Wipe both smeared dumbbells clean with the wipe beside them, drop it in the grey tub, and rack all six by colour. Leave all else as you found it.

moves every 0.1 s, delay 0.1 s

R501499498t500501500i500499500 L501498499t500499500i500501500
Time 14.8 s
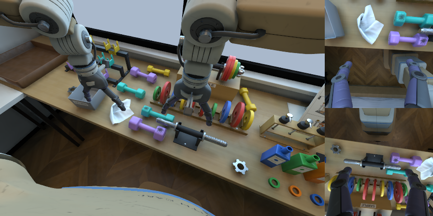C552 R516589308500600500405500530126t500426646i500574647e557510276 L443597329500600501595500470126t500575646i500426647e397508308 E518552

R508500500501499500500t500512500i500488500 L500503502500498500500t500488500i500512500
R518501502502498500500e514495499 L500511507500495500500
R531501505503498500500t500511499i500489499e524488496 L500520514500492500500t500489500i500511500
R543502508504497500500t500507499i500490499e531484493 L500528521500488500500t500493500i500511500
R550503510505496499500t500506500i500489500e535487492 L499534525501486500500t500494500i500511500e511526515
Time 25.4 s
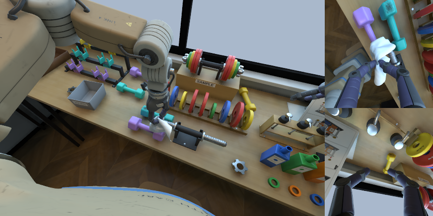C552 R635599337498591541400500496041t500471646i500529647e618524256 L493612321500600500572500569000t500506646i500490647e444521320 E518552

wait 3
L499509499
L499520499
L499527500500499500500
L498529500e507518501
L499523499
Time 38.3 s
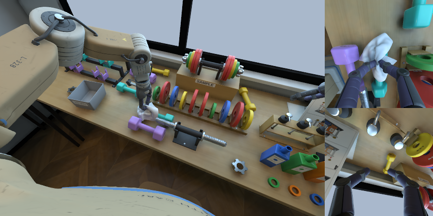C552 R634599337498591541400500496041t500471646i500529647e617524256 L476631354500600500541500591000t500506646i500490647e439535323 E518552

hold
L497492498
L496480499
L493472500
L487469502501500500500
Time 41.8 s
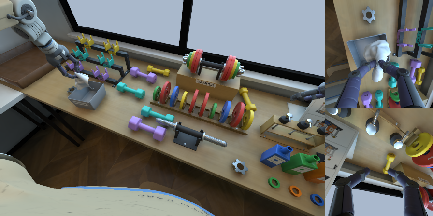C552 R635599337498591541400500496041t500471646i500529647e618524256 L392603380509597522538476589000t500506646i500490647e391525310 E518552

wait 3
L500510496
L500523494
L499532494
L500536496
L500538497
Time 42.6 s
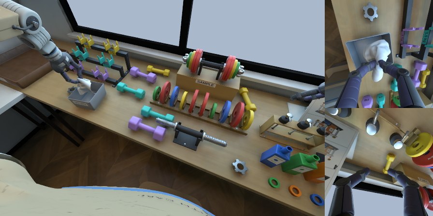C552 R635599337498591541400500496041t500471646i500529647e618524256 L392612379509597522538476590000t500506646i500490647e389530310 E518552

L500536498
L500530498
L501521498501501500500i500545466
L501511498t500480487i500533479
Lt500504497i500505494
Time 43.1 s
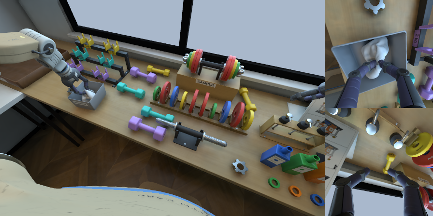C552 R635599337498591541400500496041t500471646i500529647e618524256 L392630379509597522538476589000t500506646i500490647e391540312 E518552

L500497498t500521500i500484499
L500496498t500524500i500478500
L500496498t500521501i500477502
L501496498t500508500i500489501
Lt500501500i500497500
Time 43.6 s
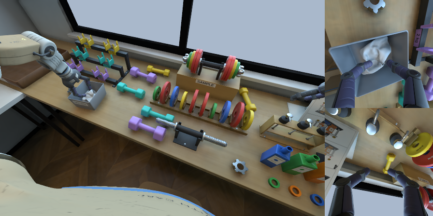C552 R635599337498591541400500496041t500471646i500529647e618524256 L392631379509597523538476589039t500529646i500474646e391540311 E518552

hold
L500498498i500501500
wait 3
L502498497
hold
hold
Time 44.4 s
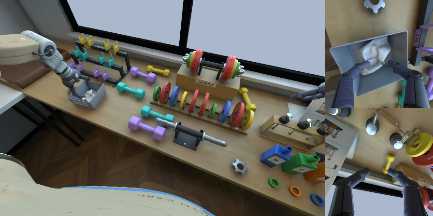C552 R635599337498591541400500496041t500471646i500529647e618524256 L392630379509597523538476589043t500530646i500471646e391540311 E518552

L501498498
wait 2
L501487498
L502476497
L506470495
L512471491499500500500
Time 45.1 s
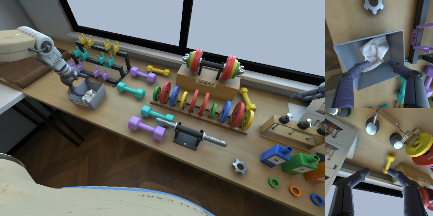C552 R635599337498591541400500496041t500471646i500529647e618524256 L393626379509597523538475589043t500530646i500471646e389537310 E518552

L526482483497500501500
L538494476496500501500
L544501472496500501500
L546502471496500501500
L546502471496501501500
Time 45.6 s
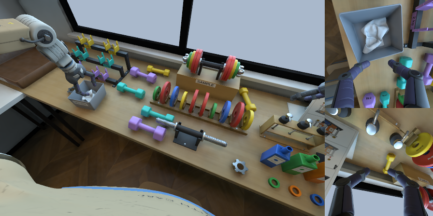C552 R635599337498591541400500496041t500471646i500529647e618524256 L406619371508598519538479590043t500530646i500471646e386532308 E518552

L545502472496501501500e514497510
L545503472496500502500e521497514
L546503471496500502500e523499515
L546503471496501501500e525499515
L545503471496500501500
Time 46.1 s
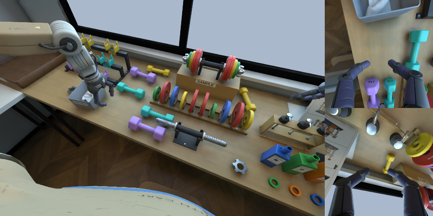C552 R635599337498591541400500496041t500471646i500529647e618524256 L433621354504599513540487591043t500530646i500471646e393531313 E518552

L544502472496500501500
L544502473496500501500
L545502472496500501500
L545503472496501501500
L545503472497501501500e546495509
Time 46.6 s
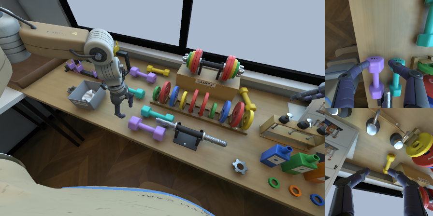C552 R635599337498591541400500496041t500471646i500529647e618524256 L458623339502600506540494591043t500530646i500471646e411532320 E518552

L541503473497500501500e544495506
L533501479497500501500e536500503
L522500486
L510499492
hold
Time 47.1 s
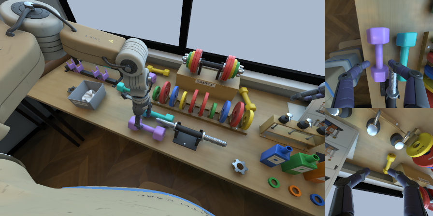C552 R635600337498591541400500496041t500471646i500529647e617524256 L478625327500600501541499591043t500530646i500471646e430531323 E518552

hold
hold
hold
hold
L498500500
L497500501
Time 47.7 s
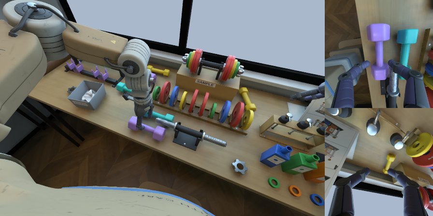C552 R635599337498591541400500496041t500471646i500529647e618524256 L479625327500600501541499591043t500530646i500471646e431531323 E518552

hold
hold
hold
L498507499i500501500
L498515500499500500500t500491498i500513497
L498520500t500497500i500503500
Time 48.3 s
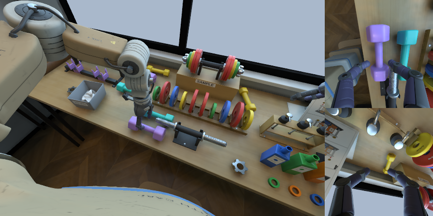C552 R635599337498591541400500496041t500471646i500529647e618524256 L478627327500600500541500591043t500530646i500471646e431533323 E518552

L498523500t500490498i500515496
L498520500t500502502i500496502
L498517500t500502501
L499514499
L499511499
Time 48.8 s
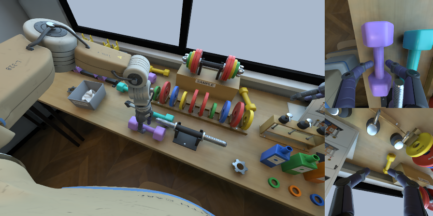C552 R635599337498591541400500496041t500471646i500529647e618524256 L478638328500600499541501591031t500525646i500478646e432540323 E518552

L498507499
hold
hold
Lt500495500i500505500
hold
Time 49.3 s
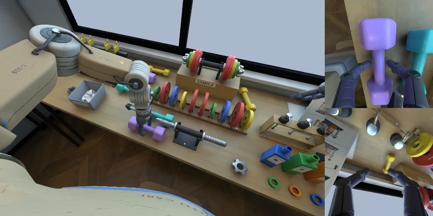C552 R635599337498591541400500496041t500471646i500529647e618524256 L478642327500600500541500591036t500526646i500474647e433543323 E518552

Lt500495500i500506500
Lt500495500i500506500
Lt500495500i500506500
Lt500495500i500506500
Lt500499500i500502499
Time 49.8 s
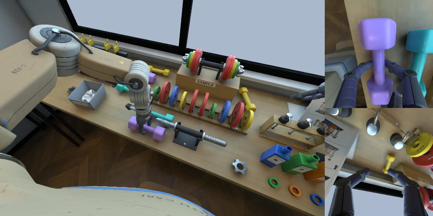C552 R635599337498591541400500496041t500471646i500529647e618524256 L478642327500600500541500591020t500518646i500482647e433543323 E518552

Lt500488495i500519492
Lt500477488i500535480
Lt500469482i500544470
Li500542471
Lt500470483i500543471
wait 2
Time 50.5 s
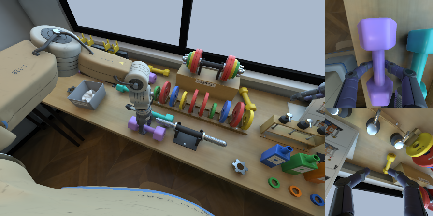C552 R635599337498591541400500496041t500471646i500529647e618524255 L478642327500600500541500591014t500516645i500485646e433543323 E518552

L495487495
L490478492
L486468490
L485463489
L487460489
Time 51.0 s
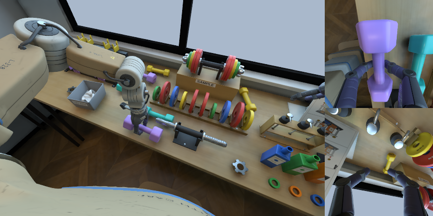C552 R635599337498591541400500496041t500471646i500529647e618524255 L473635323500600500541500591015t500516645i500485646e428539323 E518552

L490466492e489476498
L495479496
L499490498
hold
hold
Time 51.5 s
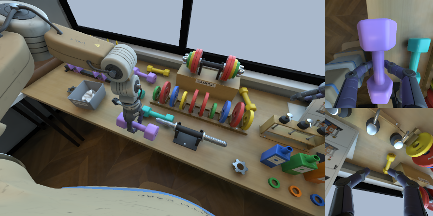C552 R635599337498591541400500496041t500471646i500529647e618524255 L470626321500600500541500591015t500516645i500484647e423532322 E518552

L490491504501500499500
L479489510503499499500
L466487517505499498500
L458486522505499497500
L454487524505499498500
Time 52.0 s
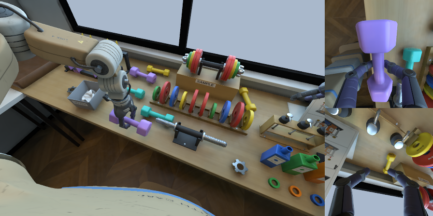C552 R635599337498591541400500496041t500471646i500529647e618524255 L459624327502600505540495592015t500516645i500484647e413531321 E518552

L454487524506499498500
L455485524507498498500e458494478
L455484523507498498500
L457484523506499498500
L456485523506499498500
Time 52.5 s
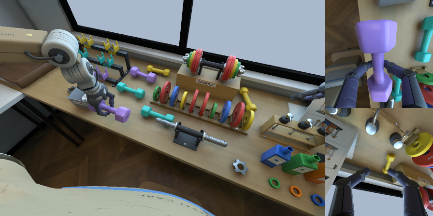C552 R635599337498591541400500496041t500471646i500529647e618524255 L435620341506599516537483591015t500515645i500484647e389529309 E518552

L456484523507499498500
L457484523506499498500
L457484524506498498500
L457484524507498498500
L457484523507498498500
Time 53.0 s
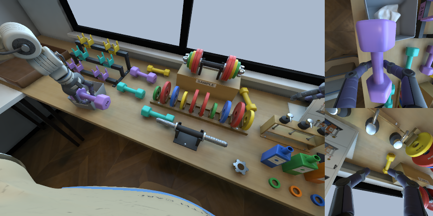C552 R635599337498591541400500496041t500471646i500529647e619524255 L413616353509596525534473590015t500514645i500483648e374532295 E518552

L457484522507499498500
L456484523507499498500i500546468
L457484523506499498500e500496499
L457484523506498498500
L457483523507498498500
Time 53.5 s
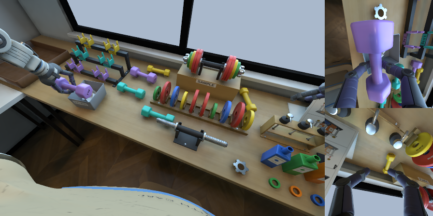C552 R635599337498591541400500496041t500471646i500529647e619524255 L386611369513592537530460587014t500511643i500481649e370534289 E518552

L458485522506499499500
L460484521506499499500t500477486
L468486516505498499500
L479488510503498499500
L491490503502499500500
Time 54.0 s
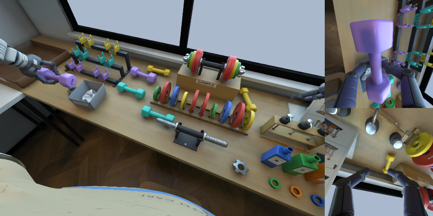C552 R635599337498591541400500496041t500471646i500529647e619524255 L365608380516587547526451583014t500510643i500480649e374534295 E518552

hold
hold
hold
hold
L502493496499500500500
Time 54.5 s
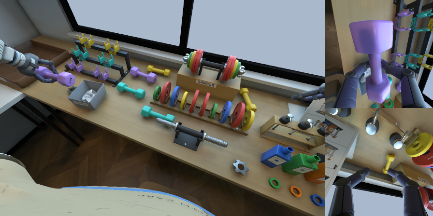C552 R635599337498591541400500496041t500471646i500529647e619524255 L363607382515586548526449582014t500510643i500480649e375534296 E518552

B502502499
B508509497
B516518494
B523526492
B530533490
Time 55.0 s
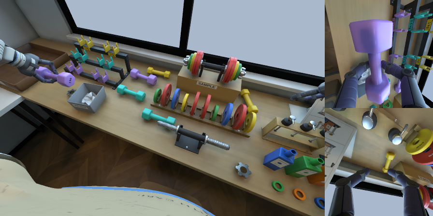C552 R635599338498591541400500496041t500471646i500529647e619524255 L363607382515586548526450582013t500510642i500480649e376534297 E518552

L500494498 B535539487
B538542486
B538542486
B538541487
B536540487
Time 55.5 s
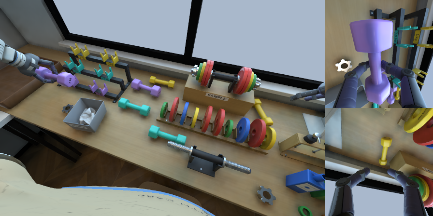C552 R636599337499591541400500496041t500471646i500529647e621524253 L363608382515587547526450583013t500510642i500480649e377534293 E518552

B532535488
B525528491
B518520494
B509510497
hold
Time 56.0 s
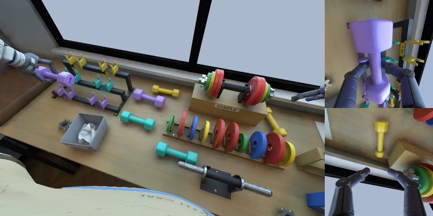C553 R636599336499591541400500496041t500471646i500529647e621524252 L364608381515587548526450583013t500510642i500480649e376534294 E518552

hold
L502493494
hold
hold
L501493498
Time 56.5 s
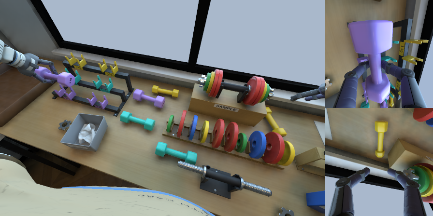C552 R635599337498591541400500496041t500471646i500529647e619524255 L363607382515587548526450583013t500510642i500480649e375534297 E518552

hold
hold
hold
hold
E492500
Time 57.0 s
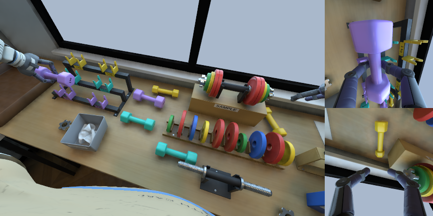C552 R635599337498591541400500496041t500471646i500529647e619524255 L363607382515586548526450583013t500510642i500480649e376534297 E518552

E471500
E446501
E432501
L502492496 E440501
hold
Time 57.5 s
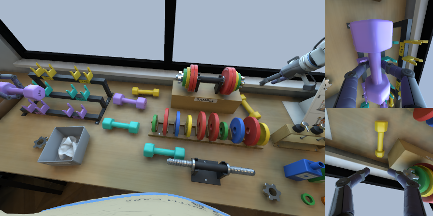C552 R609599364490591540403500474041t500471646i500529647e611524281 L333607349505587550507450586013t500510642i500480649e364534269 E505552

hold
hold
hold
hold
hold
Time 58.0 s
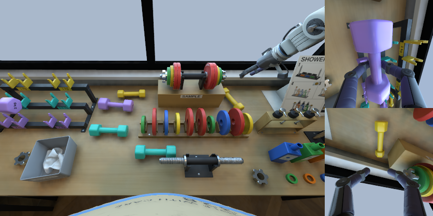C553 R596599374486591538406500466041t500471646i500529647e606524291 L323607334500587550500450587013t500510642i500480649e361534257 E500552

hold
L502502496500501499500
L500513495500503497500
L499523494499503496500
L499525495499503496500
